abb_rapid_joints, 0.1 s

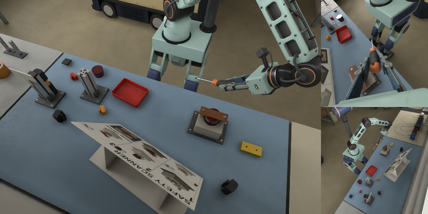R joints -53 40 2 80 -9 100 -9, 296 302 995, -26 -59 -76, -91 42 -1, 32. Torso joints 323. Base. Camera 828 237 1573, -49 -20 -84, -37 93 0
MoveAbsJ [-52.7,39.9,2.0,79.9,-8.6,99.9,-9.1], vmax, fine, tool0;
g_MoveTo 32.5;
Set_torso [323.4];
Set_base [0.0,0.0,0.0];

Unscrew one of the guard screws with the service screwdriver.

MoveAbsJ [-48.9,33.6,-0.2,83.1,-1.4,97.9,-1.4], vmax, fine, tool0;
g_MoveTo 0.0;
Set_base [-0.1,0.0,0.0];
